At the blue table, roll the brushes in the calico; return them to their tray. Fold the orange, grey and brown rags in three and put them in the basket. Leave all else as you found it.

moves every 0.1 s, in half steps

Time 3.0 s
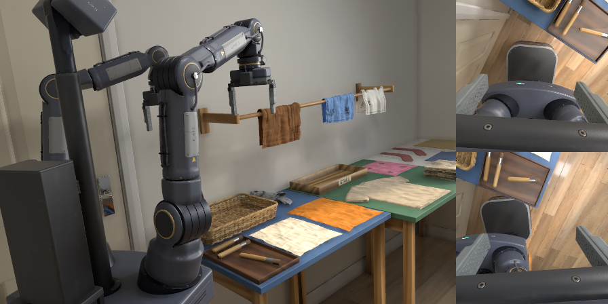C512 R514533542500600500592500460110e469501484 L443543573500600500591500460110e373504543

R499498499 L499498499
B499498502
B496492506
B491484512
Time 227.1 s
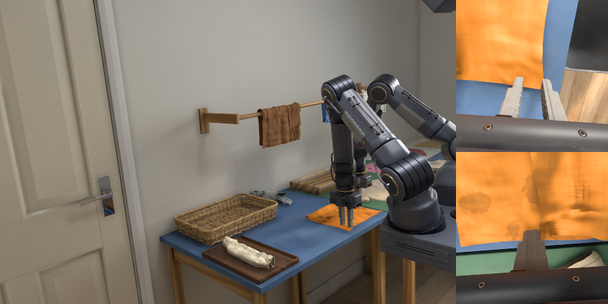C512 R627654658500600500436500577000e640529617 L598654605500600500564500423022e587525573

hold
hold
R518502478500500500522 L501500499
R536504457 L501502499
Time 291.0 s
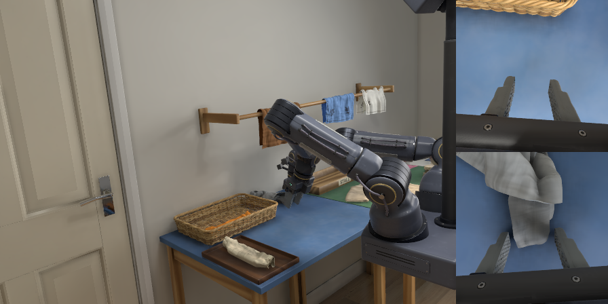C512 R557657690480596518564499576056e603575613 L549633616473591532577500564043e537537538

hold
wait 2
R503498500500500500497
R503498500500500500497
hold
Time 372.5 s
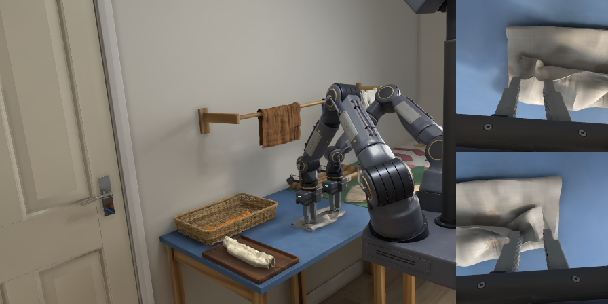C512 R599653646497600505577499564028e658542647 L567652619497600504577500564029e592531577

R503496497527500523500 L501496496527500523500
R501494496527500523500 L500494497527500521500
R501496496527500523500 L501496496529500522500
R504496496529500522500 L501498496529500525500
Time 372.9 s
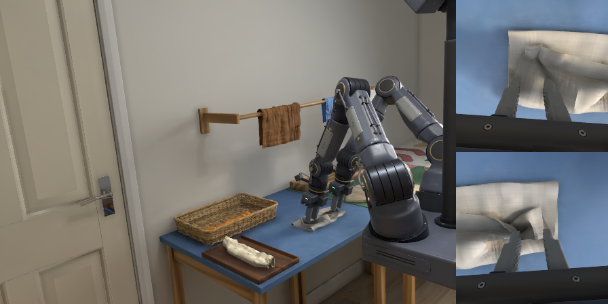C512 R599652646481595524577499564028e656533640 L567652618481595523576499564029e598527574

R506498497529500522500 L501498496529500525500
R504500496530500523500 L501498496529500525500
R501500496529500525500 L503500494530500523500
R498498496529500525500 L504500496529500522500
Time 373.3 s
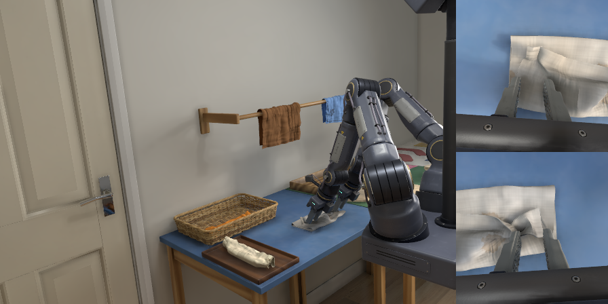C512 R601652645466584542577499564028e654535641 L567652617465584542577499564029e607528576

R498498496527500523500 L504500496526500522500
R500498494526500522500 L501500496524500521500
R501498496520500519500e489552529 L501500496522500518500
R501498496517500514500 L501498496517500514500
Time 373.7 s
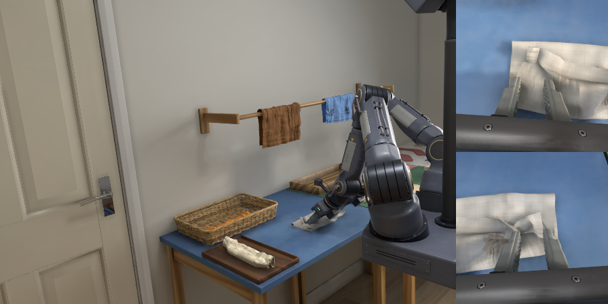C512 R601652644455570555577500564028e652545647 L568652617455570554577500564029e615535580

R503500497511500508500 L503498497513500510500
hold
R499498499501500501500 L500498497501500501500
hold
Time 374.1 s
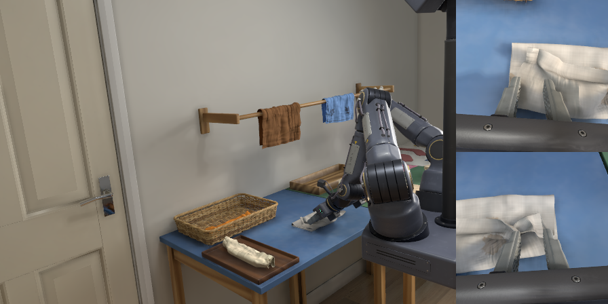C512 R601652644453567558577500564028e651549649 L568652617452567557577500564029e618538582

R500498497
R500500500 L497500500500500500472
R496502504 L493500504499500499500
R492504506 L489498506497500497500
R490504507 L486498506497500497500
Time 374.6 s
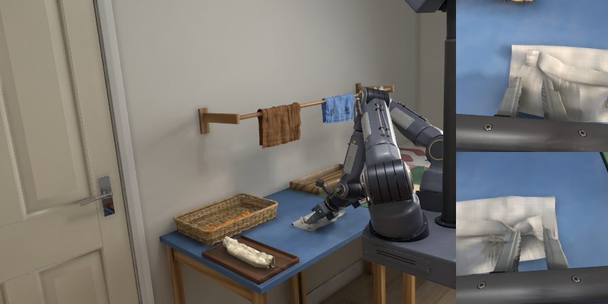C512 R600653645453567558577500564028e651549649 L567652618453568556577500564017e617537582

R490502507 L487498505
R493502507 L490500504499500499500
R494502503 L494498503499500499500
L497498500
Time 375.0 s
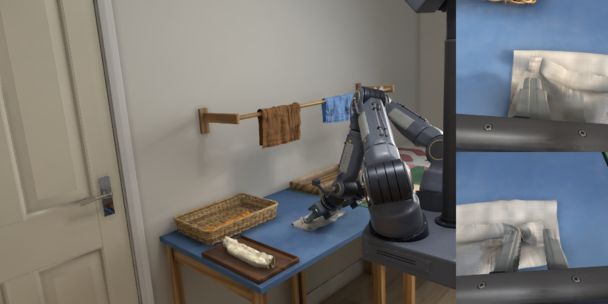C512 R598654647453567558577500564028e650550649 L565652619454569555577500564000e614536582

hold
R501498499
hold
R501498499501500501497
hold
R500498497500500500500
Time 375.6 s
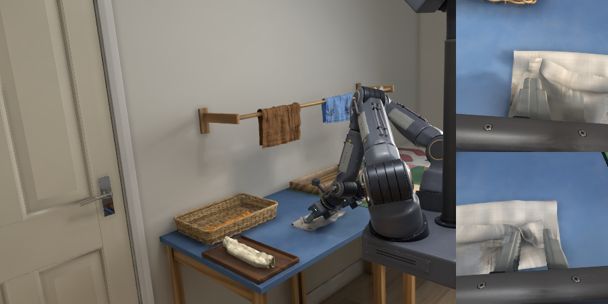C512 R598654647452566558577500564025e650550649 L565652619454569555577500564000e614536582

R500498497500500500497
R499498499500500500497
R501500499500500500497
R501498499500500500497
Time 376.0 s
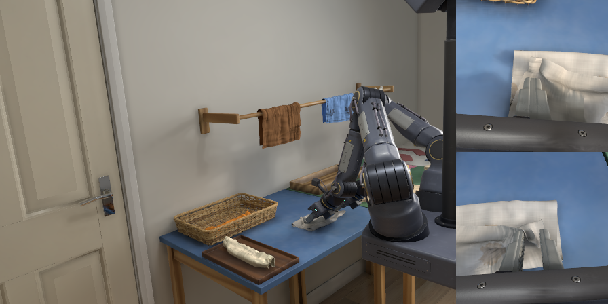C512 R598654647452566558577500564019e650550649 L565652619454569555577500564000e614536582

R500498497500500500497
R499498499500500500497
R500500497500500500497
R501498499500500500497
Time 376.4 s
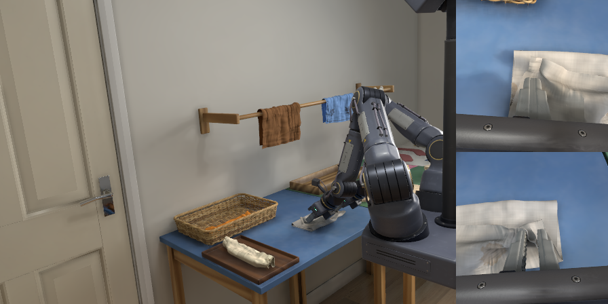C512 R598654647452566558577500564013e650550649 L565652619454569555577500564000e614536582

R501498499500500500497
R500498497501500499497
R500500497501500499497
hold
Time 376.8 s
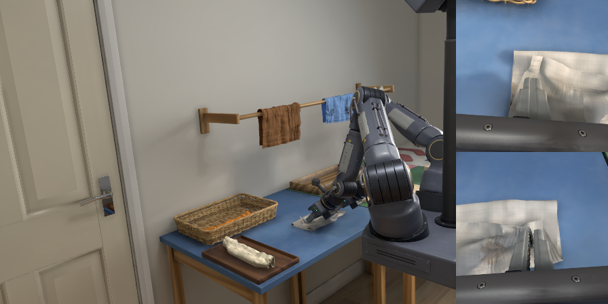C512 R598654647453567558577499564005e650550649 L565652619454569555577500564000e614536582

R500498500500500500497
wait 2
R500498497
hold
R500498497500500500506
hold
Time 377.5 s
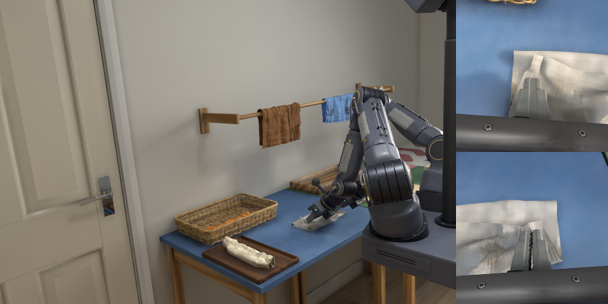C512 R598654647453567558577499564002e650549649 L565652619454569555577500564000e614536582

hold
hold
hold
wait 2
R500496500494500494500 L497500500494500494500
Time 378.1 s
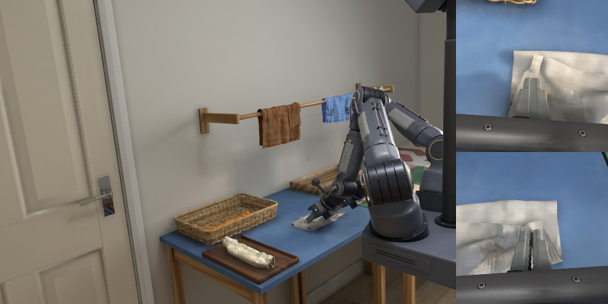C512 R598654647453567558577499564002e650549649 L565652619454569555577500564000e614536582

R499494501484500488500 L496500502488500489500
R494490503478500482500 L493498504483500486500
R496490502476500479500 L494500506481500485500
R497488503474500478500 L494500506480500483500
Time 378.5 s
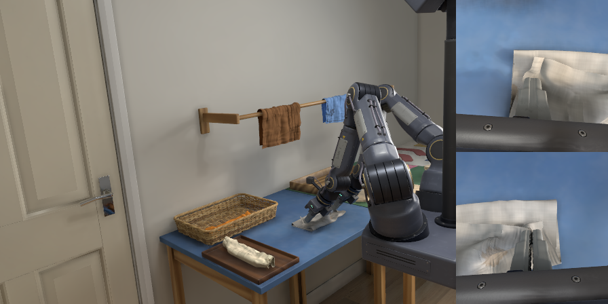C512 R598652648461579548577499564002e653540644 L564652620460579547577500564000e608532579

R499488504473500477500e503446459 L493500504478500482500
R496490504474500478500e493458461 L494498503480500483500
R494492503474500481500e492472470 L494500503480500483500
R493494504474500481500e501494496 L493500504480500483500
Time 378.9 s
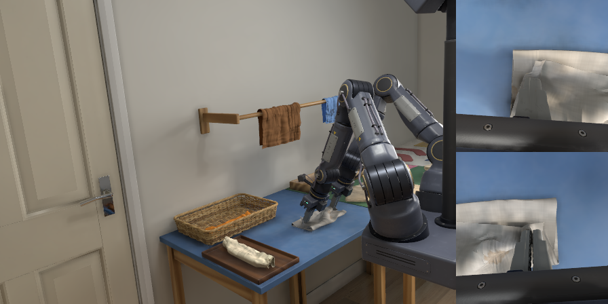C512 R597650649474591532577499564002e653530636 L562652621471589535577500564000e601529576

R494498506474500478500e513516521 L492502506478500482500
R496500504473500477500 L493502507477500481500
R497500503470500477500 L493504504476500479500
R496498504470500477500 L492502503476500479500
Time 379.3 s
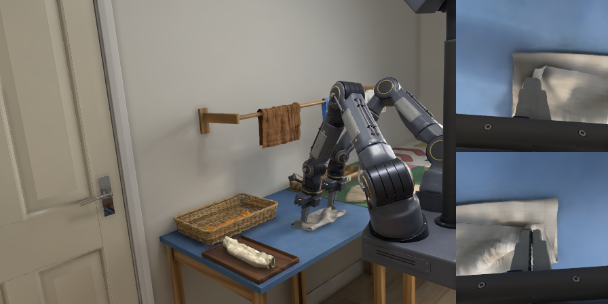C512 R595650651490598514577499564002e656536642 L561653623484597519577500564000e593530577

R494500506470500477500 L490504504476500479500
R494500506473498477500 L490504504476500479500
R494498506474498478500 L489504503477500481500
R494498506474500478500 L489502503478500482500
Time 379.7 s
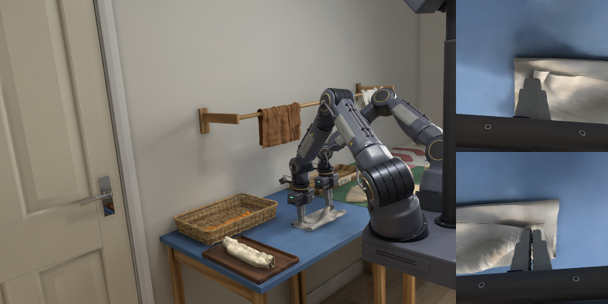C512 R594650653506600494577499564002e654546648 L558654624498600502577500564000e586535580

R495500509473500477500 L489502503478500482500
R495504509473500477500 L489504503478500482500
R495506509473500477500 L487504505478500482500
R496508507474500478500e459578508 L487504505478500482500
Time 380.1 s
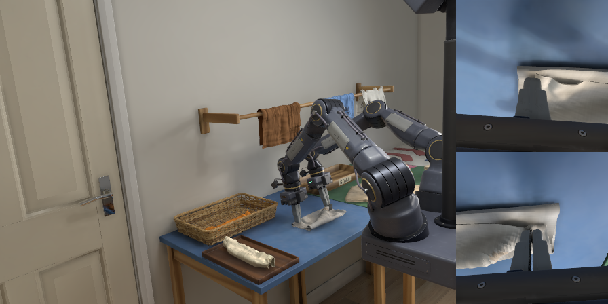C512 R593651655523594474577499564002e646559651 L556655625511598487577500564000e579544583

R496510507476500479500 L489504503480500483500
R497510509480500483500 L490504502486500486500
R497506506484500488500 L490502502488500489500
R499502501491500492500 L494500500493500493500
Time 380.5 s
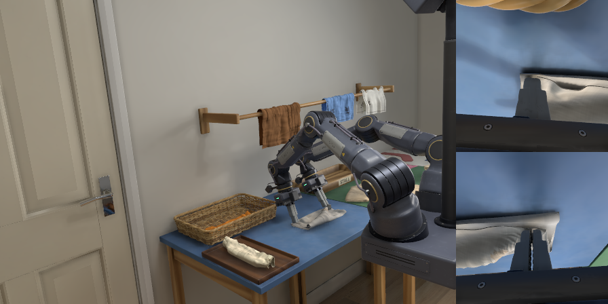C512 R592653657533585460577500564002e638572651 L553656626521595475577500564000e573553586

hold
hold
hold
R503500500 L500502497
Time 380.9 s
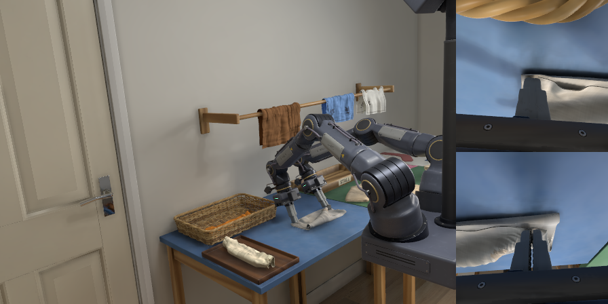C512 R592653657535584459577499564002e637574650 L553656626522594474577500564000e573555587

R504500501 L500506497
R506500503
R506500506 L500502497
R507500507
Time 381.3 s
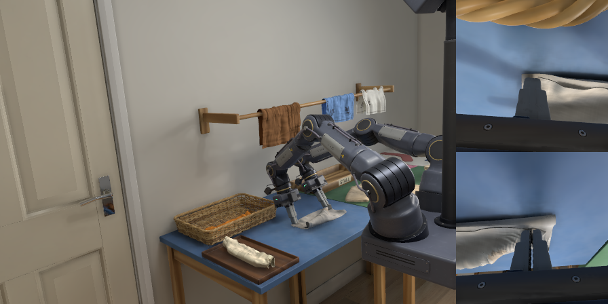C512 R592653658535584459577499564002e637574650 L553657626522594474577500564000e572555587

R510502507 L498500496
R510502507
R509502505
L499498499
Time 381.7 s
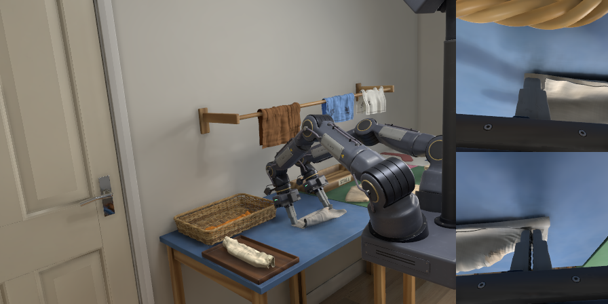C512 R594654660535584459577499564002e638574651 L553657626522594474577500564000e572555587

R501498499
hold
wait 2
R497498494 L503494497501500501500
R494498489 L503490497
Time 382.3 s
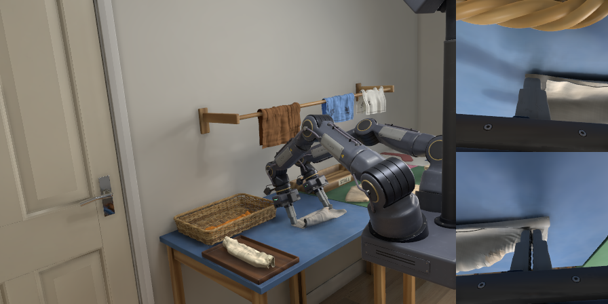C512 R594654660535584459577499564002e638574651 L553657626522594474577500564000e572555587

R490496485 L503484497503500503500
R491496486 L503480497504500504500
R493498487 L507474496506500506500
R494500489 L510470496507500507500
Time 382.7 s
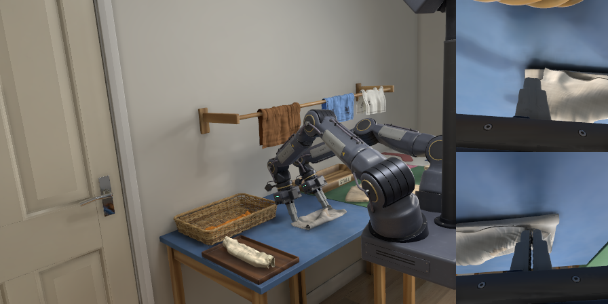C512 R592654657535584459577499564002e637574650 L553653626520595477577500564000e574550585

R494500489 L511470497510500507500
R496498490 L510474498509500505500
L507484498
hold
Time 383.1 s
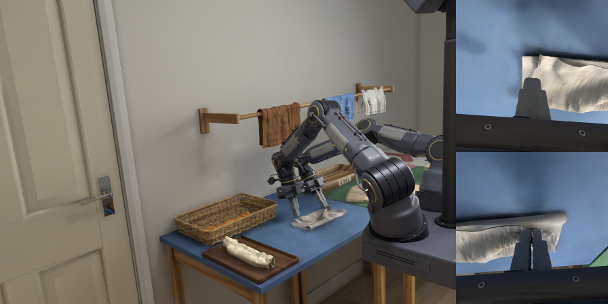C512 R591654656535584459577499564002e637574650 L555648626516597482577500564000e577543582

hold
L500498497
R501498499500500500532
L501498499501500501500
L500500500
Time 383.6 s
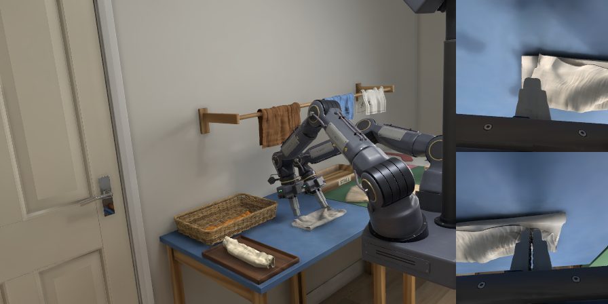C512 R591654656535584459577499564002e637574650 L555648626515597482577500564000e577543582

L501500501501500501500
R500500500 L500502503503500503500
R499500501501500501500 L500502508506500506500
R499500504504500504500 L499504513510500507500
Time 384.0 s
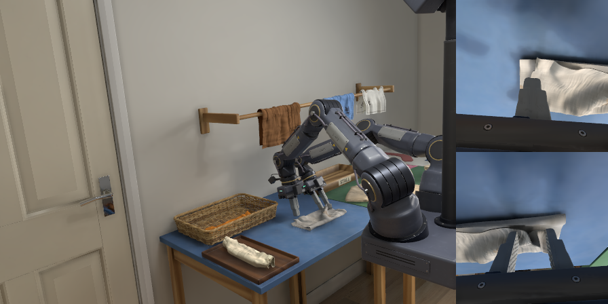C512 R590654656534585459577500564034e636575650 L555649627513598485577500564000e578543583

R495498511510500507500 L500504514513500510500
R491498519514500511500 L502506516513500510500
R488496521517500514500 L500506514510500510500
R491494521520500517500 L499506513510500510500
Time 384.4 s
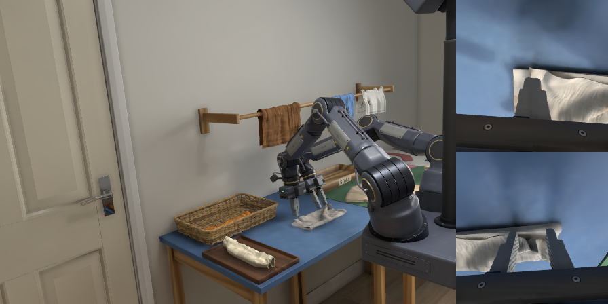C512 R588654660527591468577499564034e639571651 L555650631506600493577500564000e580541582

R495488514522500518500 L500504508510500507500
R500480506522500518500 L502502507509500505500
R504472498520500517500 L500502506506500506500
R506470497520500517500 L500502506506500506500
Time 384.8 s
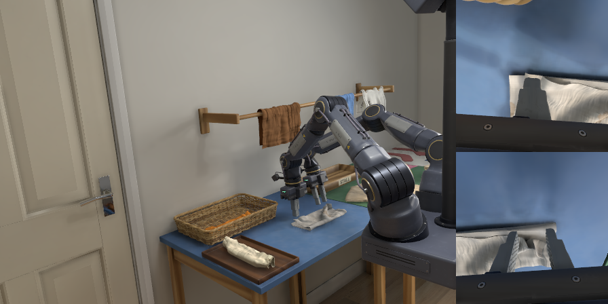C512 R589650662516597483577499564034e646561652 L555651632502600498577500564000e582540582

R504472498517500514500e530450492 L500502503504500504500
R504476498512500511500e518462493 L500500500503500503500
R501484499507500507500 L499500499
hold
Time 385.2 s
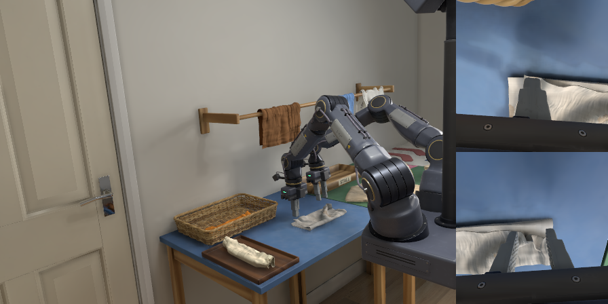C512 R589646662509599490577500564034e652552650 L555652633500600500577500564000e583540582

hold
hold
R514500480503500503466 L499502501
R527500460506500503500 L497506503
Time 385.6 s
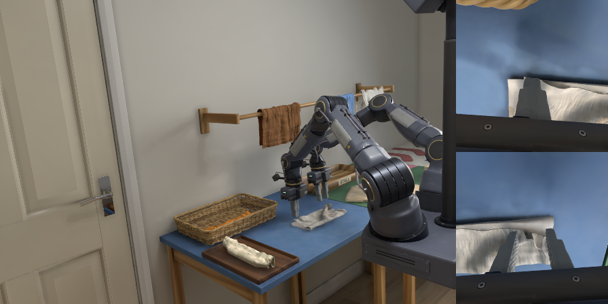C512 R591646660508599492577500564034e653551650 L554652633500600499577500564000e583540583

R534500450509500505500 L494510503
R533504451507500507500 L493512504
R526512464509500508500 L494514503
R518520476507500507500 L497514500
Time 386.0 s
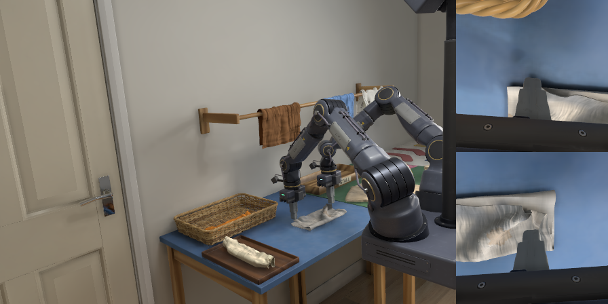C512 R597648651503600498577499564000e658544648 L553655634500600499577500564000e582543584

R508528486506500506500 L500514500
R504530496506500503500 L500514500
R499522510504500501500 L501512499
R496512521501500501500 L500508497
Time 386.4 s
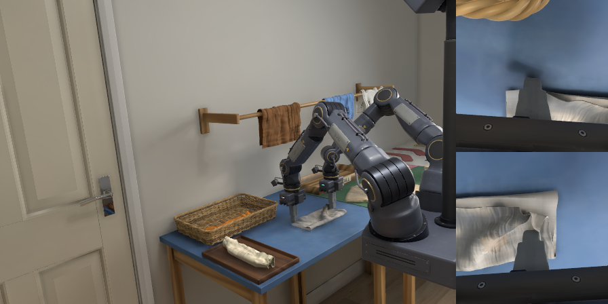C512 R597654652501600501577499564000e657545649 L553658635500600500577500564000e581545585

R496508530 L500506497
R496506530 L498502496
R496508527 L494502492
R496510524 L491502489
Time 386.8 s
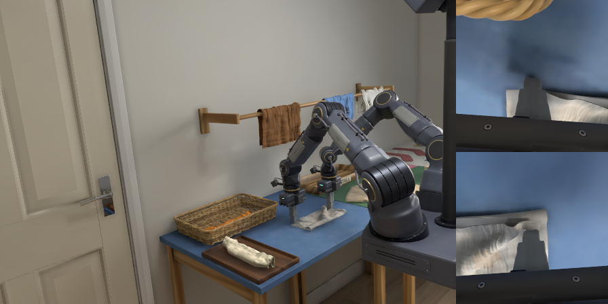C512 R596656658500600500577500564000e658548651 L553658634500600500577500564000e581545585

R496508518 L490502485
R496506516 L490502485
R499504510 L490502485
R499502507 L491500486
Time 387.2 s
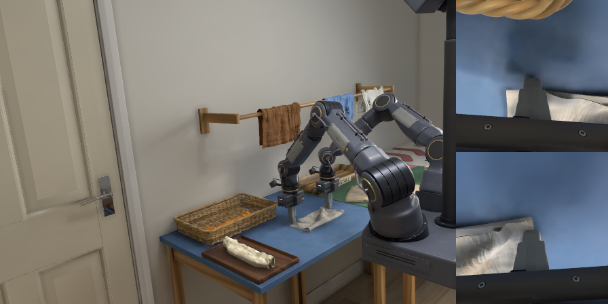C512 R596657661500600500577500564000e657551652 L551658632500600500577500564000e579544584

R500492503 L494492489e503496497
R500482500 L500484492e508490497
R501472490 L511472491e513480493
R501470482 L518466487e515472487
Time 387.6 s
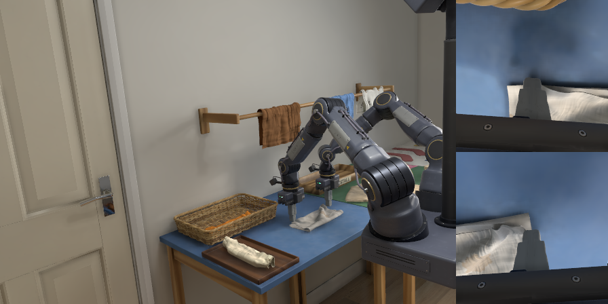C512 R596653661500600501577500564000e658549651 L552655630500600500577500564000e581541583

R501472476 L524468484
R498474476 L527472484
R500484483 L518482490
hold
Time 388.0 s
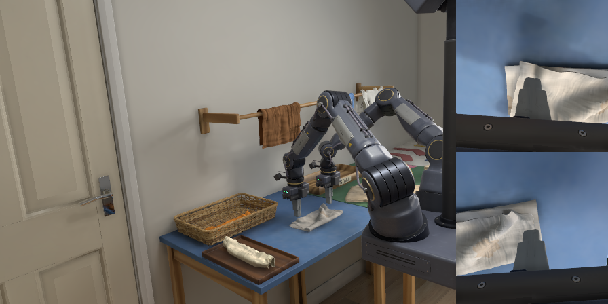C512 R596649657500600501577499564000e659545650 L556650628500600500577500564000e584536580

hold
hold
R497500492500498500540 L508502489501498499540
R494504483500496500500 L517506480503496500500
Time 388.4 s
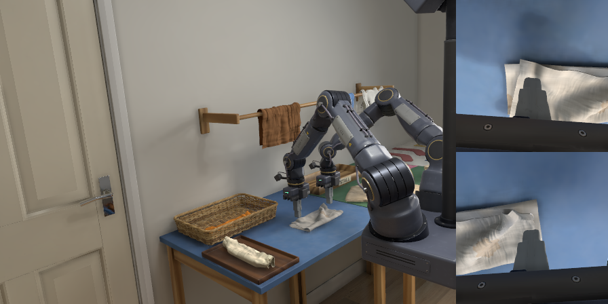C512 R595650657500600501576500565000e659545650 L557650627501600500576500565000e584536580

R492506476500494500500 L522508474501494501500
R492506476500492500500 L521508473500494500500
R492504479 L519508474500494500500
R494504483501496501500 L515506481500494500500
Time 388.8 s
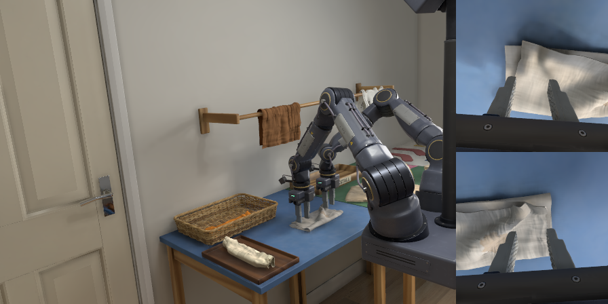C512 R594651652500600501574500568040e657546649 L561652622500600500573500568040e587533579

R497502489 L510504490
R500500494500498500500 L503500494
hold
hold
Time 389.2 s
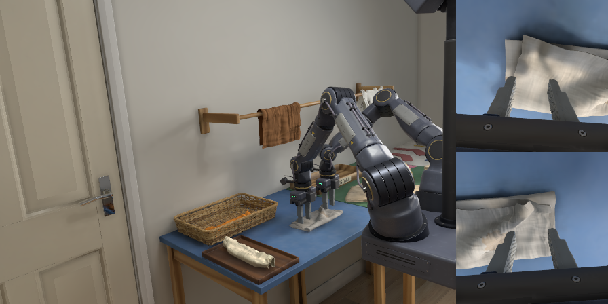C512 R593651651500600501573500569040e656546649 L562653621500600500572500569040e587533579

R501502499e491500497 L501502499
R501508499 L501508499
R500512500 L500510497
R500516500 L499510499
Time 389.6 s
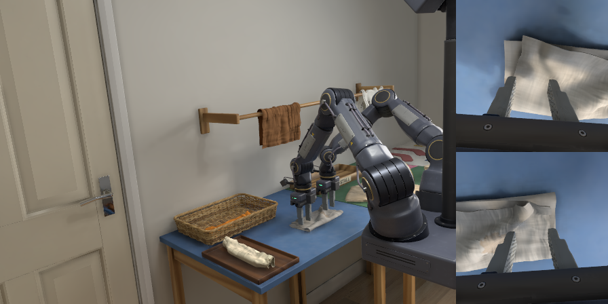C512 R593654652500600501573500569040e655546649 L562654621500600500572500569040e587534579

R501516499 L500512497
R501516499 L500512497
R501514499 L500512497
R501514499 L500510497
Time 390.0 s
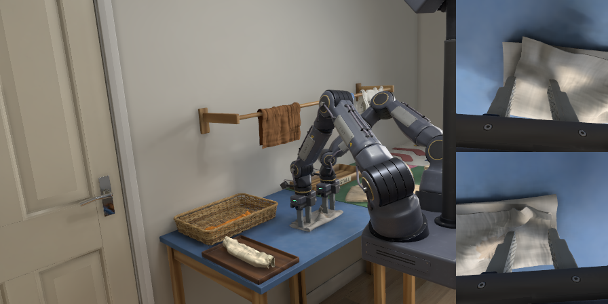C512 R594657652500600501573500569040e654548650 L562657621500600500572500569040e586536580

R501512499 L500508497
R501508499 L500506497
hold
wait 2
R501504499500500500497 L500502497500500500497
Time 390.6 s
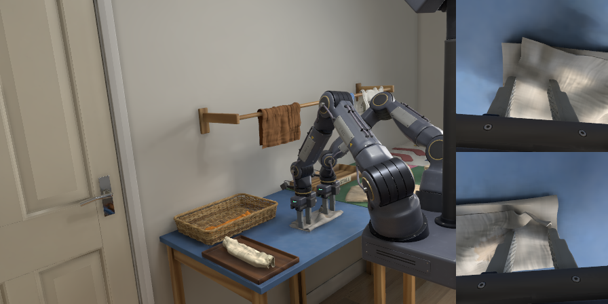C512 R594658652500600501573499569040e654549650 L562658621500600500572500569040e586536581

hold
L501502499
R500504497500500500497 L501502499500500500496
hold
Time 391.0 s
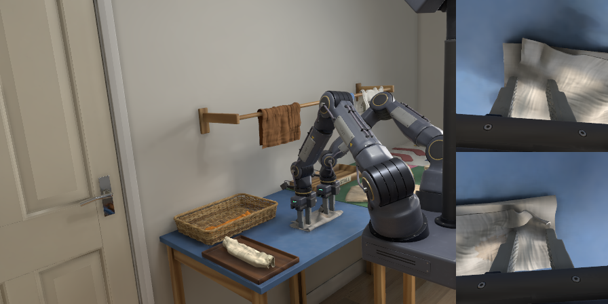C512 R594658652500600501573499569034e654549650 L562658621500600500572500569036e586536581

R500504497500500500497 L501502499501500499497
hold
R500504497499500501497 L501502499500500500497
hold
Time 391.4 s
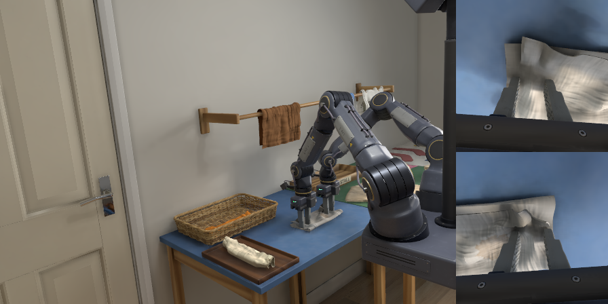C512 R594658652500600501573499569029e654549650 L562658621499600500572500569031e586536581

R501504496500500500497 L501502499500500500497
hold
R500504497500500500497 L500502497501500499497
hold
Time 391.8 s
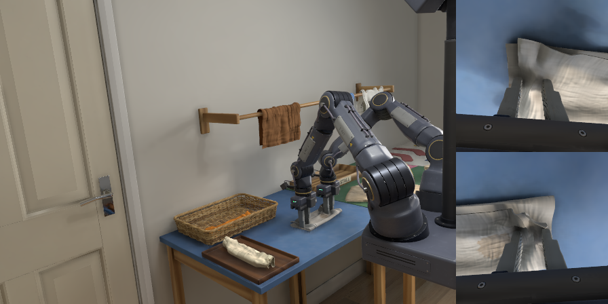C512 R594658652500600502573499568024e654549650 L562658621500600500572500569025e586536581

R501504496499500501497 L501502499500500500497
hold
R503504497499500499497 L501502499500500500497
hold
